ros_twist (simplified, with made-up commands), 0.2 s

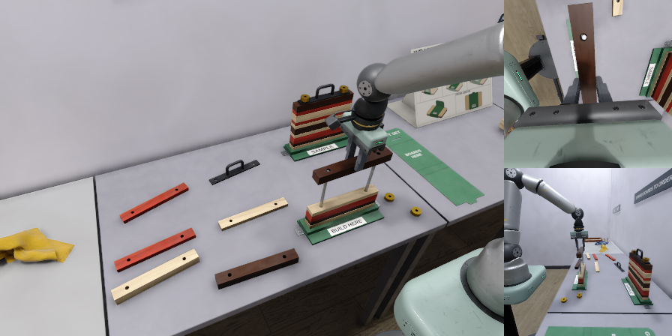R 405 154 228, 4 -3 -100, 100 0 4, 29. Camera -69 631 777, 68 -28 -68, -39 -92 -1

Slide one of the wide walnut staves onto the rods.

twist: {linear: {x: 0.000, y: 0.000, z: -0.006}, angular: {x: 0.00, y: 0.00, z: 0.00}}
gripper: {position: 0.000}
